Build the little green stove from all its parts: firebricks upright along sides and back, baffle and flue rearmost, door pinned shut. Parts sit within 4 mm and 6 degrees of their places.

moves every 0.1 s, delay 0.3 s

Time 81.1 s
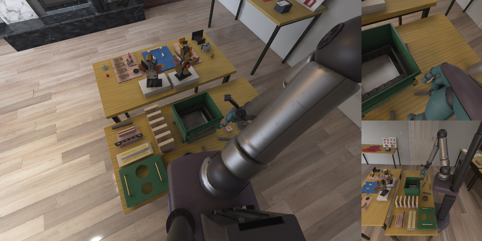C562 R556681342460590485548535581046t516505624i515588625m507543574r490540565l478540559e570542300

R426502494507505500500
R426504493508506500500
R426506493509506501500
R427508492510507501500
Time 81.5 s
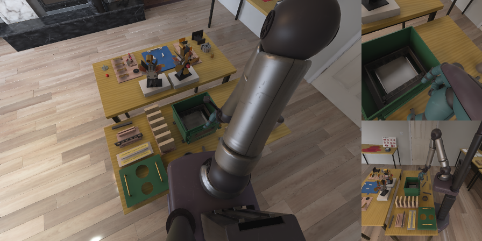C562 R534681341460591490551531580046t516505624i515588625m507543574r490540565l478540559e547539309

R427509492510507502500
R427511492511508502500
R427512492511509502500
R426514492511509502500
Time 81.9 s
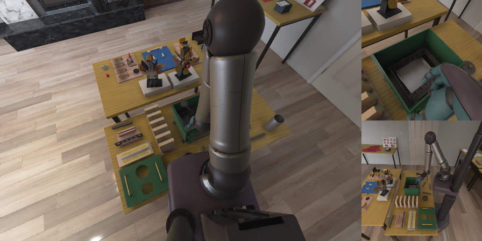C562 R511683340459591502556524579046t516505624i515588625m507543574r490540565l478540559e524542314

R427516491511509502500
R428518491512510502500
R429521491512511503500
R429523491512511503500
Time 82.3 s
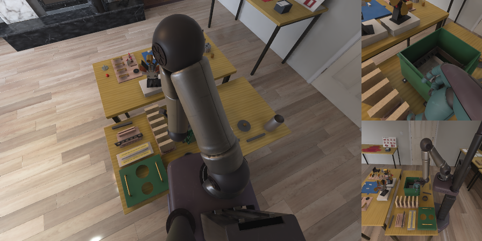C562 R488687338458589516563516576046t516505624i515588625m507543574r490540565l478540559e500549314

R430526491512512504500
R432529491512512504500
R434533491512513504500
R436537492512513504500
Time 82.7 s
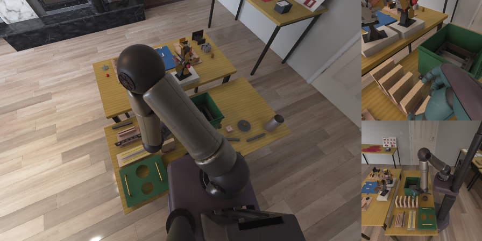C562 R466693337458585532571508570046t516505624i515588625m507543574r490540565l478540559e481561309

R438542492511513504500
R443547493511513503500
R449553494510513503500
R458558495508513503500
